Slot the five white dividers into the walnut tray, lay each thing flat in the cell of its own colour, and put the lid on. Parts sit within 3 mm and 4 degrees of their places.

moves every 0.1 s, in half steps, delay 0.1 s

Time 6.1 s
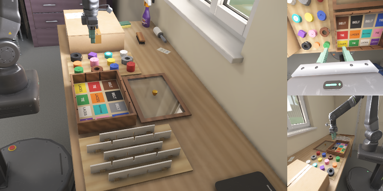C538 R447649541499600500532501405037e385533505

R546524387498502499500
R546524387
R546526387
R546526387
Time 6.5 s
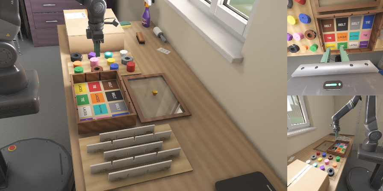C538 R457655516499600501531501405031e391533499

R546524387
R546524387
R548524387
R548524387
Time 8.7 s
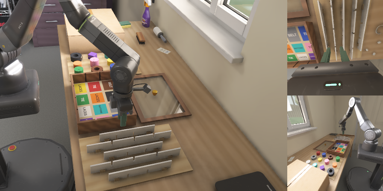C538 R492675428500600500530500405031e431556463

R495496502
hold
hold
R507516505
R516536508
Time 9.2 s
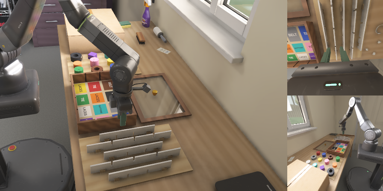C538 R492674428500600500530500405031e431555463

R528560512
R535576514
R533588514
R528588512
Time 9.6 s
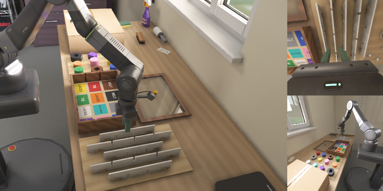C538 R498687430499600500530500405031e440564463

R516578508
R505564504
R499544502
R497528501
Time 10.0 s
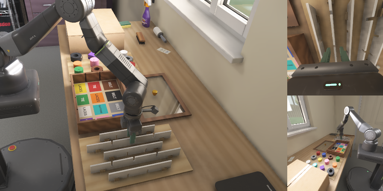C538 R502704432499600500530500405031e449576462

R499512502
R497504501
hold
hold
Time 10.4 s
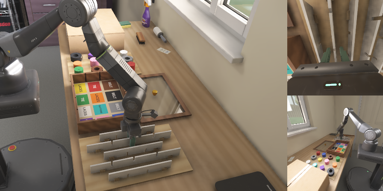C538 R502708432500600500530500405031e451578462

R497498501501500498470
hold
hold
hold
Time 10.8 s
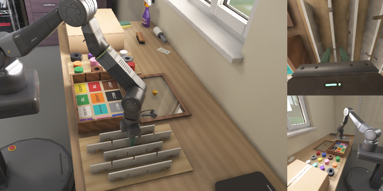C538 R502708432500600500530500405020e451578461

hold
hold
R500494500
R500478500
R497456501
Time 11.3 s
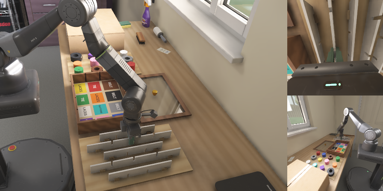C538 R502708432500600500530500405006e451578461

R497426503
R495406509498502499500
R478408539500514500500
R460426571500528500500
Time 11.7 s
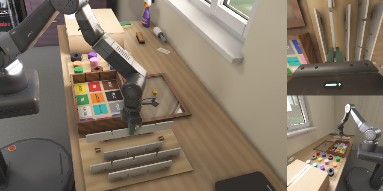C538 R501692433501600500528500404006e444569464

R453458587500550500500
R452486589502568501500
R453500587502578501500
R456498584502580501500
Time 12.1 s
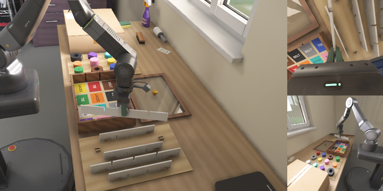C538 R492685452501600500487500401006e435557474

R456498584502580501500
R456498582500580500500
R456498582500580500500
R454498583502578501500
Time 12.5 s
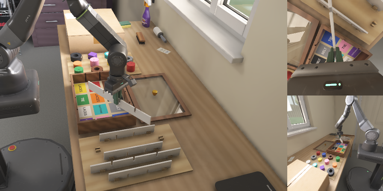C538 R483685470501600499433500425006e430552484

R451498593502572501500
R446500600500564500500
R447508596500540500500
R454516583502516501500
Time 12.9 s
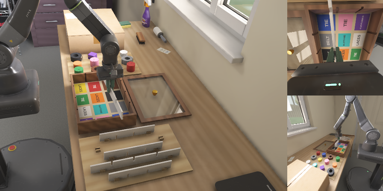C538 R473685491500600499406500467006e424548495

R470524555502504501500
R484526528
R495516509
hold
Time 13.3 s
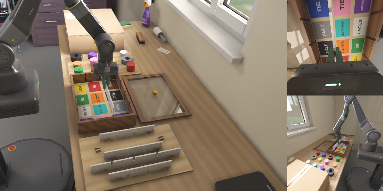C538 R468690501500600500405500470006e424549504

R498498499
hold
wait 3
R499500497
hold
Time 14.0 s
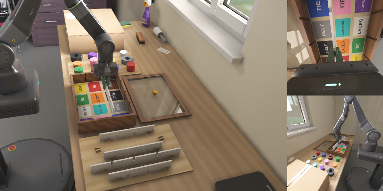C538 R468690501500600500405500470006e424550504

hold
hold
R498502499
R498506499
R498512499
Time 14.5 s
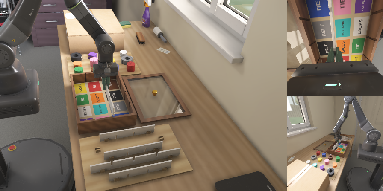C538 R468691501500600500405500470006e425550504

R498514499
R500516500
R500518500
R498528499
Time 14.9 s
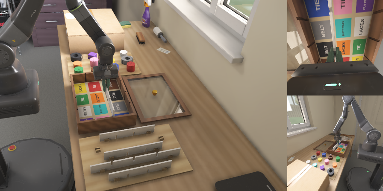C538 R468694501500600499405500470006e427552505

R498536499
R499540497
R499540497
R499534497
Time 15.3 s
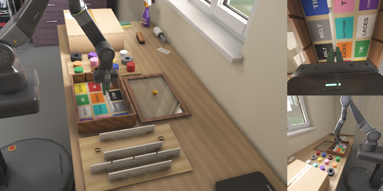C538 R468701501500600499405500470006e432557507

R499542496
R501534496
R499514497
hold
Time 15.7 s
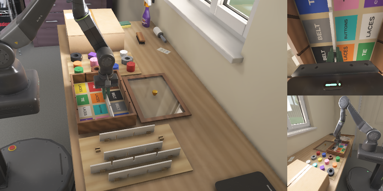C538 R468706501499600502405500470006e436561507

R499502497
hold
hold
R499500497496500499525
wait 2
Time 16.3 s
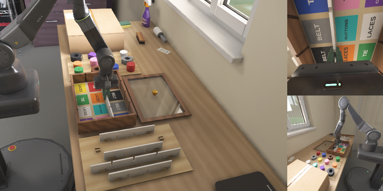C538 R468707501500600501405500470006e437562507

hold
hold
hold
R498488499
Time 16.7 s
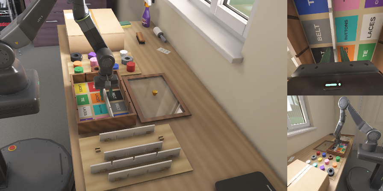C538 R468707501500600500405500470031e437562508

R498470499
R498446499
R500426500
R505414485501496498500
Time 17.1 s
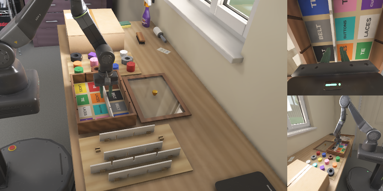C538 R468701501500600500405500470031e432557507

R513412458500488500500
R524430426500474500500
R534464402500456500500
R539490389500442500500
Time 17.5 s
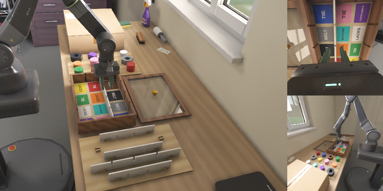C538 R471684492501600500408501460031e422547497

R541500383498434499500
R541498383498430499500
R540498385497430501500
R540500385498430499500
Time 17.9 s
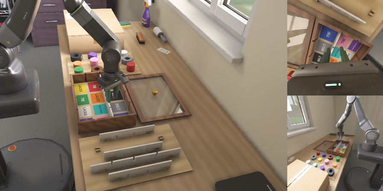C538 R479683467500600501436501423031e427549484

R538500384498428499500
R540498385498428499500
R540498385498430499500
R540498387498436499500
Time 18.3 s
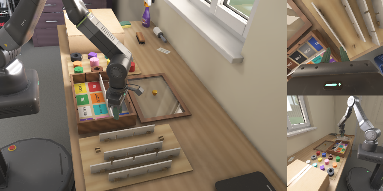C538 R488683442500600500484500401031e432555470

R538498386498444499500
R535498394500458500500
R530498407500476500500
R525498428498488499500
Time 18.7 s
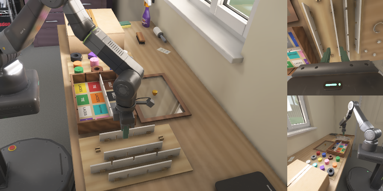C538 R496683417500600501525501403031e438564456

R517498451
R507498473
R501498490
hold
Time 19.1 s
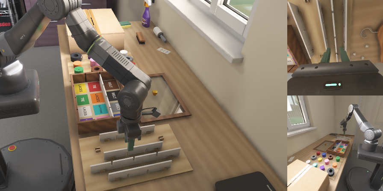C538 R500683405500600500530500405031e440569450

hold
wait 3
R497496503
hold
hold
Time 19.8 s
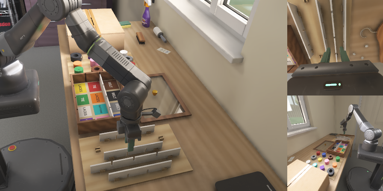C538 R500683405500600500530500404031e440569450

hold
R511516506
R524538510
R535564514
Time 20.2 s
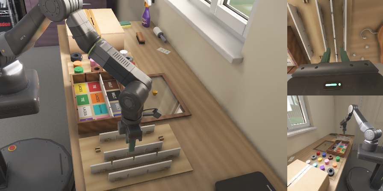C538 R502685406500600500530500405031e441570450

R540578514
R528580510
R513570507
R501552503
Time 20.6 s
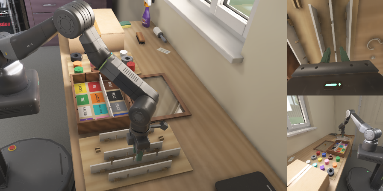C538 R509702408499600500530500405031e450583449

R497534501
R497516501
hold
hold
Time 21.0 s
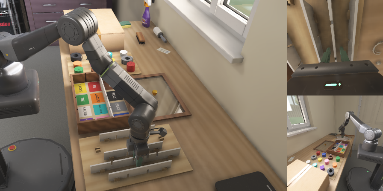C538 R510708408500600500530500404031e452588448

hold
R498498499501500498470
hold
R497496501500500500500
hold
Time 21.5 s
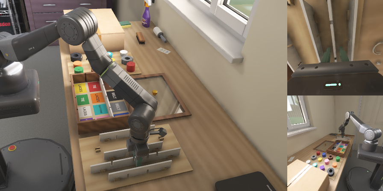C538 R510708408501600500530500404018e452588448

hold
hold
R497488501
R497470501
R497442501
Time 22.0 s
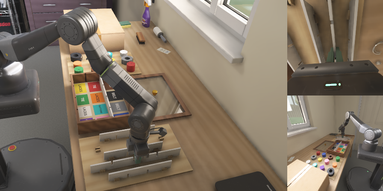C538 R510708408500600500530500405006e452588448

R497414503
R485404520500496500500
R463414551500490500500
R443442579500476500500
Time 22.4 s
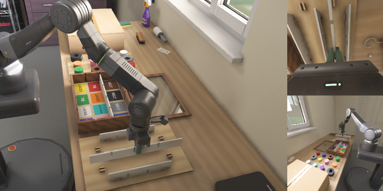C538 R508692410500600500531500405006e447577451

R429472594500458500500
R424494603500442500500
R423500605499430502500
R423500605499424502500
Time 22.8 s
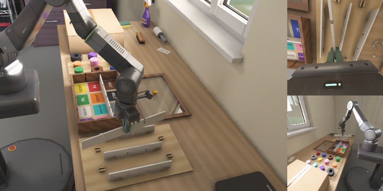C538 R495684429501600500557499418006e437561463

R423498605500424500500
R423498605502424501500
R423498605502422501500
R426498603500424500500
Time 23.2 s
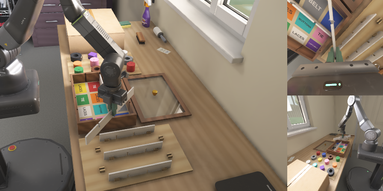C538 R479685452501600500593499462006e429551475

R425498605500426500500
R423498605500436500500
R424500603500452500500
R428504596502468501500
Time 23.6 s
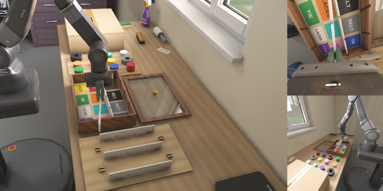C538 R463685475501600499599499516006e420545488

R438512586
R454518564502496501500
R474526538
R488522517
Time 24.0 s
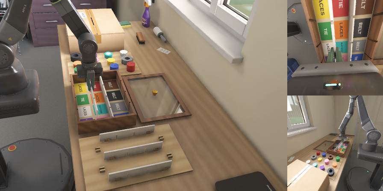C538 R450687493501600500595499531005e415543500

R496510505
R498502499500502500500
hold
hold
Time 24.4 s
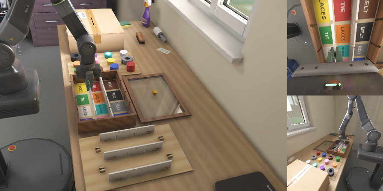C538 R449690495500600500595499530005e417545502

R500502500
R500508500
R498512499
R498514499
